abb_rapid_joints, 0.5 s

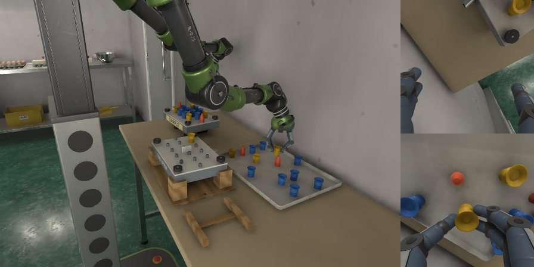R joints -13 20 66 -32 -68 -114, 613 -144 57, -5 6 -100, -70 71 7, 20, tips 0 -21 145, 12 17 146, -12 14 146. L joints 16 48 41 -35 -110 -62, 648 450 193, 0 0 -100, -77 64 1, 126, tips 0 75 145, 12 -74 147, -12 -74 147. Torso joints 797. Base. Camera -156 -851 535, 45 80 -38, 87 -49 1
T_ROB_R: MoveAbsJ [-13.0,20.1,65.6,-32.2,-68.0,-114.1], vmax, fine, tool0;
T_ROB_R: g_MoveTo 19.6;
T_ROB_R: Set_thumb [0.0,-21.3,145.5];
T_ROB_R: Set_index [11.5,17.1,146.5];
T_ROB_R: Set_middle [-11.5,13.7,146.4];
T_ROB_L: MoveAbsJ [16.4,47.9,40.5,-34.8,-109.5,-61.9], vmax, fine, tool0;
T_ROB_L: g_MoveTo 126.1;
T_ROB_L: Set_thumb [0.0,75.2,145.4];
T_ROB_L: Set_index [11.5,-74.1,146.5];
T_ROB_L: Set_middle [-11.5,-74.1,146.5];
Set_torso [796.8];
Set_base [0.0,0.0,0.0];

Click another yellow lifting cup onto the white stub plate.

T_ROB_R: MoveAbsJ [-16.7,4.1,103.1,-31.3,-88.6,-121.5], vmax, fine, tool0;
T_ROB_R: g_MoveTo 0.0;
T_ROB_R: Set_thumb [0.0,11.0,127.7];
T_ROB_R: Set_index [11.5,-9.3,134.1];
T_ROB_R: Set_middle [-11.5,-10.9,134.2];
T_ROB_L: MoveAbsJ [16.4,47.9,40.6,-34.9,-109.6,-61.9], vmax, fine, tool0;
Set_base [0.1,0.1,0.0];
